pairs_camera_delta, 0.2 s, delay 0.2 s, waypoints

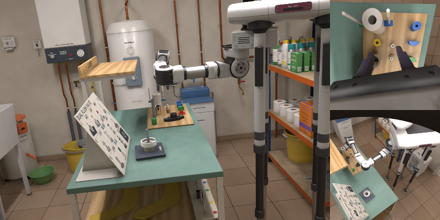R -13 -136 1962, -3 83 56, 94 -17 29, 53. Base. Camera 572, -10 -96 -28

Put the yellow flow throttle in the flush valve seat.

position x=-27 y=+75 z=+31 rotation rx=+0.6 ry=-4.0 rz=-0.8 | base forward=+0 left=+0 turn_left=+0.0
